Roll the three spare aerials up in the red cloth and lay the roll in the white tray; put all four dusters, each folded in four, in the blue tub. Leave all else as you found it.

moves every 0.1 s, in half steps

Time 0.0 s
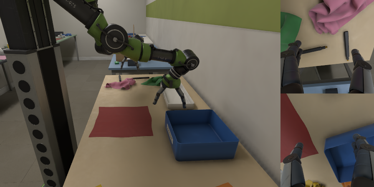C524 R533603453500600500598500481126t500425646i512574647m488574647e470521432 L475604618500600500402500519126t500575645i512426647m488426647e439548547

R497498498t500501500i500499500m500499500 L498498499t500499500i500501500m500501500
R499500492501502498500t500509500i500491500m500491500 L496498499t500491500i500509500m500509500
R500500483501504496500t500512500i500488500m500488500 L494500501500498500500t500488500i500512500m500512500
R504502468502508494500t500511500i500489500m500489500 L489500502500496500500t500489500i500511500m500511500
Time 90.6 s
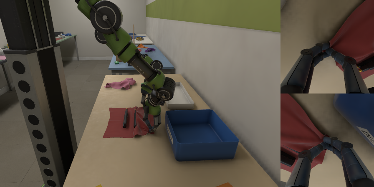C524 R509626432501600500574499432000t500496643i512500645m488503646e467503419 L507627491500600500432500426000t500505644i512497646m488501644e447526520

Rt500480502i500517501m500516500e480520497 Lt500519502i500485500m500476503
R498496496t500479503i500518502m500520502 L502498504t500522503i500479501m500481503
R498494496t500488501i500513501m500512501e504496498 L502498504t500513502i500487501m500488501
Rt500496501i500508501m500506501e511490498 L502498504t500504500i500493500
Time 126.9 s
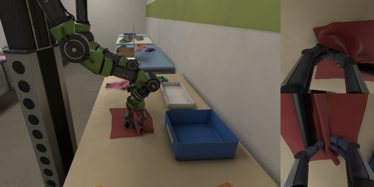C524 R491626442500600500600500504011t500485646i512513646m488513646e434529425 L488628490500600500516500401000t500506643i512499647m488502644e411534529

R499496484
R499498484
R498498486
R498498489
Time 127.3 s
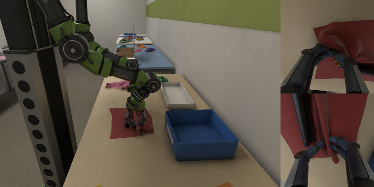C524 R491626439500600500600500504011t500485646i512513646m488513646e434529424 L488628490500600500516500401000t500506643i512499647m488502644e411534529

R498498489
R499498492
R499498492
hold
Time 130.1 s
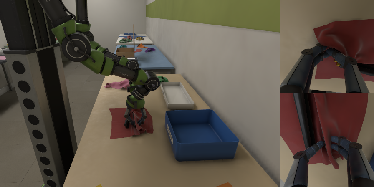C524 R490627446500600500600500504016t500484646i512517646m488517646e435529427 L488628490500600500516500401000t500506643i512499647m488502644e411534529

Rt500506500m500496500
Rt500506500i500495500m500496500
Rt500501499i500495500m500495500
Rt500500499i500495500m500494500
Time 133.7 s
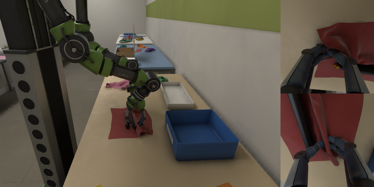C524 R491626443500600501600500504009t500485645i512510648m488512649e434529425 L488628489500600500516500401000t500506643i512499647m488502644e411534529

hold
hold
L499500502
hold
hold
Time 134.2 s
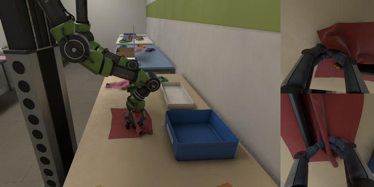C524 R491626443500600501600500504009t500484646i512510648m488512649e434529425 L488628489500600500516500401000t500505643i512499646m488502644e411534529

hold
hold
hold
hold
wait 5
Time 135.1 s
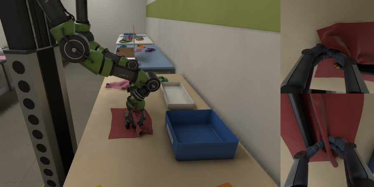C524 R491626443500600501600500504009t500484646i512510648m488512649e434529425 L488628489500600500516500401000t500505643i512499646m488502644e411534529

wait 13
Lm500514492
hold
hold
hold
hold
hold
hold
hold
hold
hold
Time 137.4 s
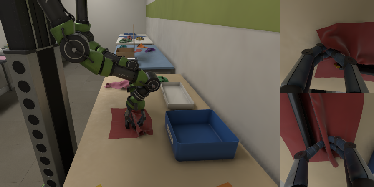C524 R491626443500600501600500504009t500484646i512510648m488512649e434529425 L488628489500600500516500401000t500504643i512499647m488502644e411534529

hold
hold
hold
hold
hold
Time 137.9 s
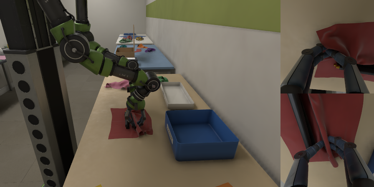C524 R491626443500600501600500504009t500484646i512509648m488512649e434529425 L488628489500600500516500401000t500504643i512499647m488503644e411534529

hold
hold
hold
Lt500479487
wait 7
R495498496497500500500t500514495
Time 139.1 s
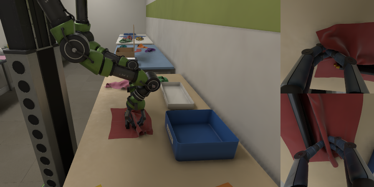C524 R491626443500600501600500504009t500484646i512509648m488512649e434529425 L488628489500600500516500401000t500504642i512499647m488503644e411534529

R496498495t500513495i500488495m500486494
Rt500512496i500489495
R498500493m500487495
R496500492t500511496
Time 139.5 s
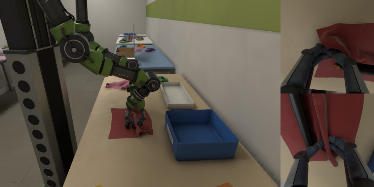C524 R491626442500600500600500504009t500484646i512510648m488511648e434529425 L488628489500600500516500401000t500504642i512498647m488503644e411534529

R497498490t500510497i500490496m500490496
R498498489
R498498489
R498498489t500511496m500490496
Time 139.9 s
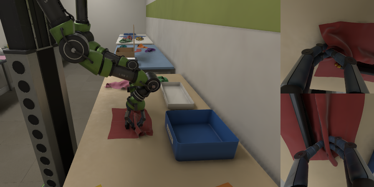C524 R490626441500600500600500504010t500484646i512510648m488511648e434529425 L488628489500600500516500401000t500504642i512498647m488503644e411534529

R498498489
R498498486m500490496
R498498486
R498498486
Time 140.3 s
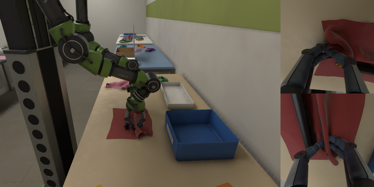C524 R490626439500600500600500504010t500484646i512510648m488510648e434530424 L488628489500600499516500401000t500504642i512498647m488503644e411534529

R498498486
R499498484
R499498484
R499498484
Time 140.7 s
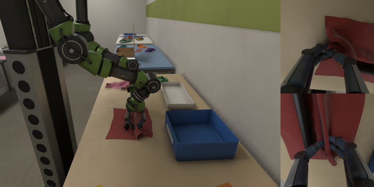C524 R491626438500600501600500504010t500484646i512511648m488510648e433530423 L488628489500600499516499401000t500504642i512498647m488503644e411534529

R499498484
R499498484
R500498487
R497502490t500506498i500492497m500494498
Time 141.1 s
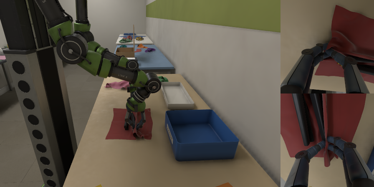C524 R491625436500600500600500504000t500489644i512507647m488504645e433530423 L488628489500600500516500401000t500504642i512498647m488503644e411534529

R498504493
hold
R496504495
hold
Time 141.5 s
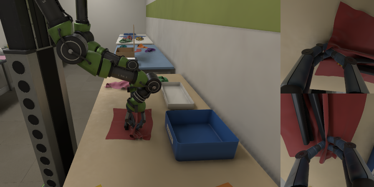C524 R491625435500600500600500504000t500490644i512508647m488504645e433530423 L488628489500600500516500401000t500504642i512498647m488503644e411534529

hold
hold
hold
R496502499t500502500i500495498m500499500 L499498502t500480488i500520487m500512492
Rt500497501i500501499m500505501 Lt500491494i500508493m500501497
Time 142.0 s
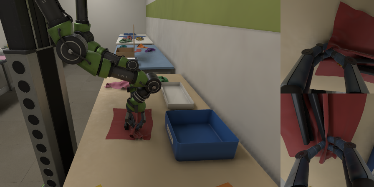C524 R491625435500600500600500504000t500489644i512508647m488504646e433530423 L488628489500600500516500401000t500504642i512498647m488503643e411534529

R496500502t500491501i500510499m500514501 L499496502t500509501i500489499m500484502
Rt500487501i500515500m500519501 Lt500520503i500484499m500477503
R499496504t500489501i500514500 L499496502t500523505i500482501m500478504
L497496500t500517503i500484501m500486502
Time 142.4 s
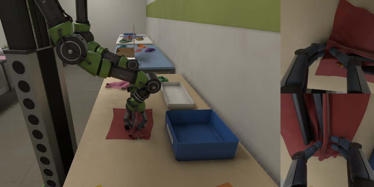C524 R491625435500600500600500504024t500478645i512519647m488519647e433530423 L488628490500600500516500401017t500519645i512485646m488484646e411534529

R499496502 Lt500506501i500491501
Ri500501500
Lt500499500i500499500m500499500
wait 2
R500496500501502498500 L498492499
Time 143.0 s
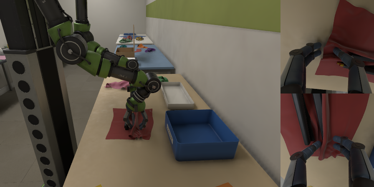C524 R491625436500600500600500504030t500476646i512523647m488523647e432530423 L488627490500600500516500401030t500524646i512477647m488477647e411534529

R500494500501504498500 L498486499
R500490500500506497500 L500476497
R501488498500508497500 L501466496
R503484500499510494500 L499456494
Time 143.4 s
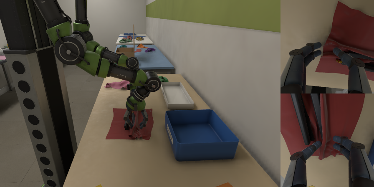C524 R491623436501600500600499501030t500476646i512523647m488523647e431530422 L488623489500600500516500401030t500524646i512477647m488477647e410534530

R506482499500512493500 L498448493
R506480499500512493500 L499446492
R506480499502512494500 L499448492
R504484501501510496500 L499454494
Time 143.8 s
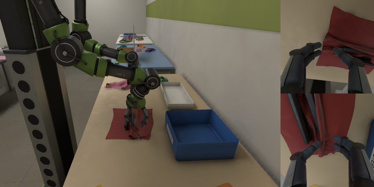C524 R492620435505600500600495494030t500476646i512523647m488523647e428531422 L488615488500600500516500401030t500524646i512477647m488477647e407534531

R503486500501510496500 L498460496
R503490500 L500468497
R503490500500506497500 L500476497
L500484497
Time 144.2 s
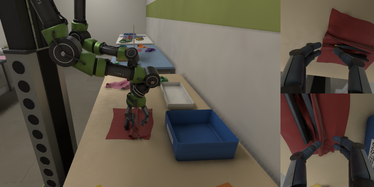C524 R493619435507600500599493490030t500476646i512523647m488523647e427532421 L488610487500600500516500401030t500524646i512477647m488477647e406533531

hold
L498496499
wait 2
R494498501500504500500 L501500498500502500500t500495500i500505500m500505500
R492498501500508500500 L504502498
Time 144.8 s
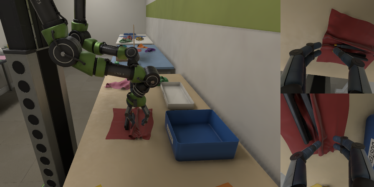C524 R493618436507600500599493489030t500476646i512523647m488523647e427532421 L489609487500600500516500401029t500523646i512477647m488478647e406533531

R487498500503514500500 L508502496500504500500t500495500i500505500m500505500
R484496501503518500500 L511502496500506500500t500495500i500505500m500505500
R480496500502524501500 L513504492500510500500t500496499i500503499m500503499
R477494500502530501500 L517506490500512500500t500488495i500509497m500510497
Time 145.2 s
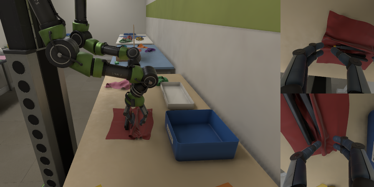C524 R491618436507600500598493480030t500476646i512523647m488523647e424533420 L490610486500600500512500401017t500517645i512483646m488484647e409534531

R473494502502534501500 L521506488500514500500t500496499i500503499m500503499
R469494502503538500500 L524506488500514500500t500491497i500507498m500508498
R469492502503538500500 L526506489500514500500t500505503i500497502m500496502
R469492502504540501500 L526506489498514499500i500497502
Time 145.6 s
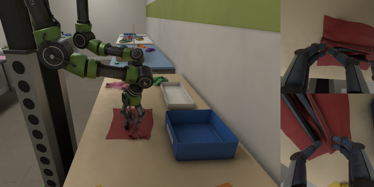C524 R487617436506600500591494460030t500476646i512523647m488523647e418534419 L494611485499600500505500400003t500510643i512489645m488490645e414535529

R470492503503540502500 L526506489500514500500
R469494502503540502500 L524506488500514500500
R469494502502540501500 L526506489501516498500
R469494502503540500500 L524508488500516500500
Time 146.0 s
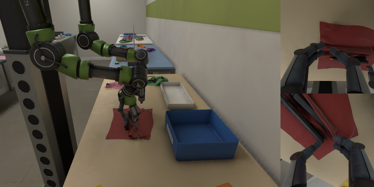C524 R482616436505600500580496440030t500476646i512523647m488523647e411535418 L499612483499600500496500400014t500516646i512485647m488485647e420535527

R470496507503540500500 L526508489498516499500
R472498511502538501500 L524508488500514500500
R472500517502538501500 L522508484500514500500
R473504520500540503500 L521512478500514500500
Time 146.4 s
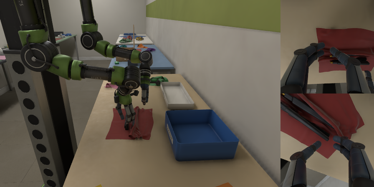C524 R477616438505600500565497424030t500476646i512523647m488523647e404535417 L503614481500600500488500401014t500516646i512485647m488485647e426535525

R474506521500540503500 L516516472500512500500
R475506524502540504500 L511518468500510500500
R475506524503540502500 L506520465500510500500
R475506524502540501500 L505520464498510499500
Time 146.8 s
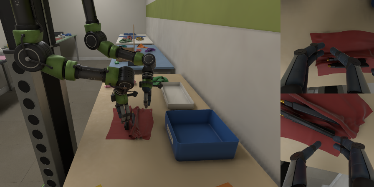C524 R474617441503600499546498411030t500476646i512523647m488523647e398535417 L506617476499600500481500402014t500516646i512485647m488485647e432535522

R475506524502540501500 L505520464498510499500
R473506522502540501500 L503518462500508500500
R476506522502540501500 L505520464500508500500
R474508521503538502500 L504520465500508500500
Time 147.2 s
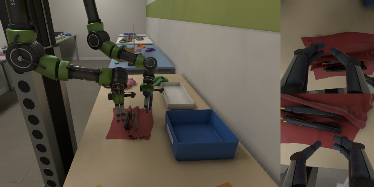C524 R470618445502600499524499403030t500476646i512523647m488523647e392535416 L507620470500600500476500403014t500516646i512485647m488485647e437534519

R476510522503536502500 L503522472
R477516520502532501500 L501524478498504499500
R482528517500522500500 L500524487
R486538512500512500500 L499522494500502500500
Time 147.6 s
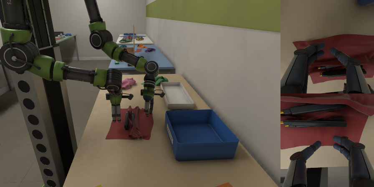C524 R466621448500600500506500400030t500476646i512523647m488523647e388534414 L507624466500600500473500404014t500516646i512485647m488485647e441533517

R490540510 L500516497
R492534507 L498512499
R496522505 L498508499
hold
